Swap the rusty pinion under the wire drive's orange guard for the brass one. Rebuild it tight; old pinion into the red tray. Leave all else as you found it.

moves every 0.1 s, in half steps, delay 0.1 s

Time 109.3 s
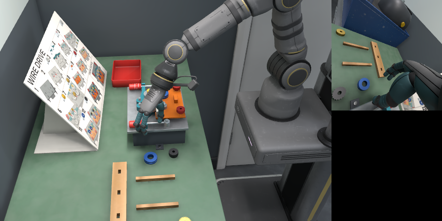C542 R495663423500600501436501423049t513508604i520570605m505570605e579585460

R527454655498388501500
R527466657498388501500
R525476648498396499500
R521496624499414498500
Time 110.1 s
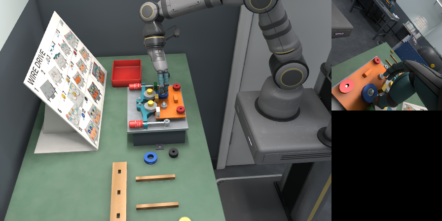C542 R501662459500600500519500402049t513508604i520570605m505570605e566591468

R501556511
R501538504
hold
hold
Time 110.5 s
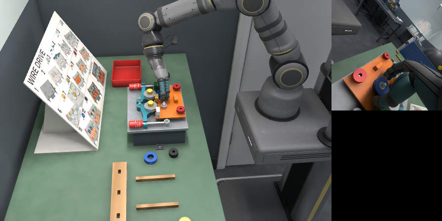C542 R501669460500600500522500402049t513508604i520570605m505570605e563593468

hold
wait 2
Rt500506500i500495500m500495500
hold
Ri500495500
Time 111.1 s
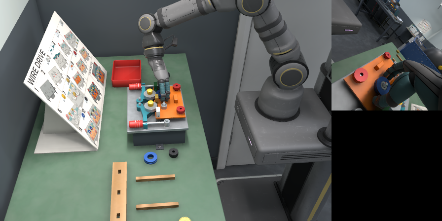C542 R501669460500600500522500402046t513510604i520568605m505568605e563593468

Rt500504500i500495500m500496500
Rt500504500i500495500m500496500
Rt500504500i500495500m500496500
Rt500499500i501500500m501496500
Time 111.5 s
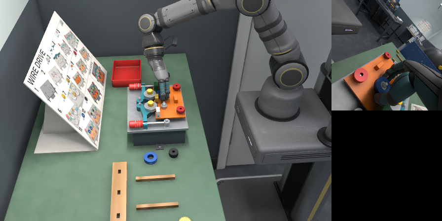C542 R501669460500600500522500402036t513514604i520563605m505563605e563593468

Rt500503500i500498500m500499500
R499496502t501511498i500495499m500496499
R499488502t502519496i499491498m500493498
R499466502t502521495i499490498m500492497
R499446502500502500500t501521495i499489498m500490497
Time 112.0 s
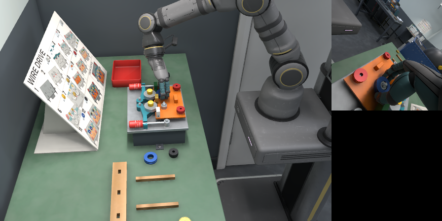C542 R501668460500600500522500402033t513516604i520562605m505562605e563593468

R501440511500510500500
R502448523500522500500
R506472545500546500500
R508498567500568500500
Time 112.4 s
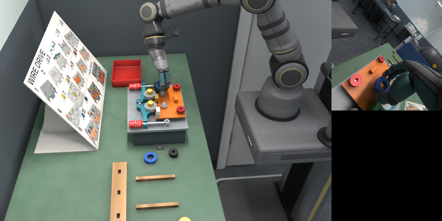C542 R502660463500600500512500401032t512516604i521561605m505562605e567590469

R513522593500596500500
R516540614500618500500
R518556623500626500500
R519572617500620500500
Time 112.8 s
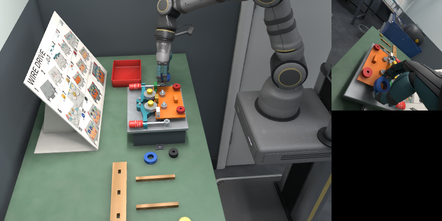C542 R504665478500600500458500409032t512516604i521561605m505562605e575587471

R516592598500600500500
R512608576500578500500
R509610550502550501500t503521495
R505602528502528499500
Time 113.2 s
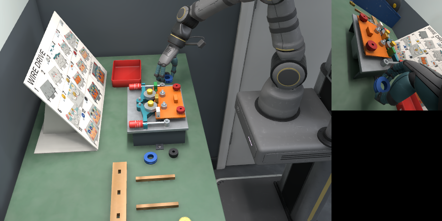C542 R506680491500600499421499439032t512516604i521561605m505562605e575587473

R503578513
R501554504
R500534500
R500520500
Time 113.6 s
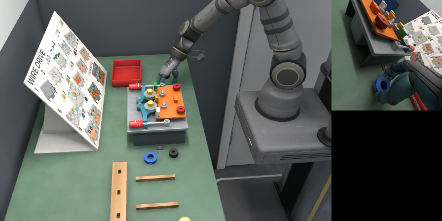C542 R506690493500600500418500443032t513516604i521561605m505561605e570590475

hold
hold
R500502500
hold
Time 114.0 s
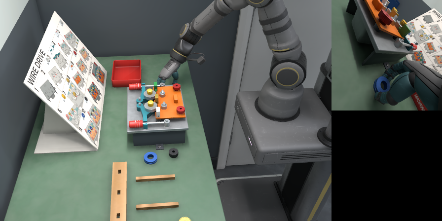C542 R506691493500600500418500443032t513516604i521561605m505561605e570590476

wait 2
Rt501511498i499494499m500495499
Rt499500500i500499500m500499500
Rt500499500i500501500m500501500
R498502499500500500500t500499500i500502500m500502500
Rt500499500i500503500m500503500
R498500499t500499500i500503500
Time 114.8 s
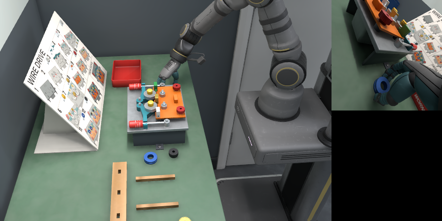C542 R506691493500600500418500443037t513513604i521563605m505564605e570590476

R498496499i500503500m500501500
R500488500t501499500i500503500
R500462500
R500434500500502500500i500501500
R499398496500508500500
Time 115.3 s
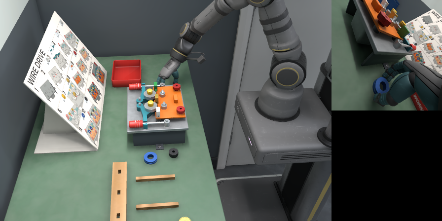C542 R506689493500600500418500443040t513512604i521566605m505565605e572589475

R501376488500520500500t499500500
R505378468500544500500t499501500i499500500m500501500
R509396453501568498500
R512428443500582500500
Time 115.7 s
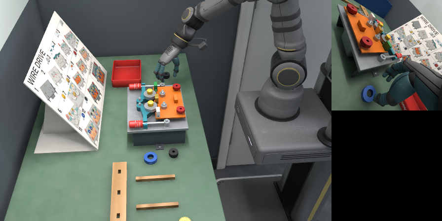C542 R507671490500600500411500454040t513513604i520566605m505565605e588583469

R511456439500588500500
R508474440499588502500e579500456
R506484440499586504500i500499500e556504441
R506488440499586504500e537506425
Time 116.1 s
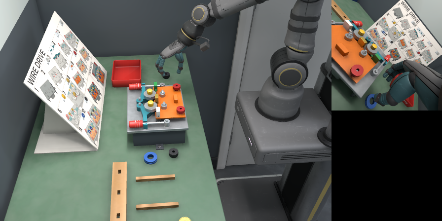C542 R509664481502600500400502498040t513513604i520566605m505566605e602582462

R506494440499588502500e524510415
R507498438499588502500
R508500434502598501500
R509500424502612501500
